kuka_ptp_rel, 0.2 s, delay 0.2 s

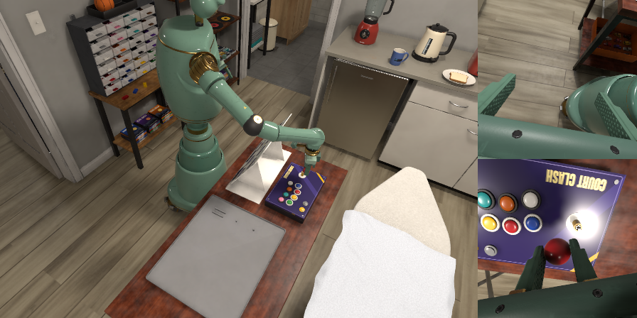R joints 55 49 -59 56 -138 91 -6, 508 -479 852, -1 -2 -100, 30 95 -2, 33. L joints -67 47 25 128 88 -35 -43, 209 352 867, 49 -42 -77, -65 -76 0, 110. Torso joints 391. Base. Camera 7 -1426 1930, 12 70 -71, 99 -14 3

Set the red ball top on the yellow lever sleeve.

R: PTP_REL {A1 0.69, A2 0.20, A3 -2.16, A4 1.31, A5 0.90, A6 -0.89, A7 -9.13}
R: GRIP(23.7)
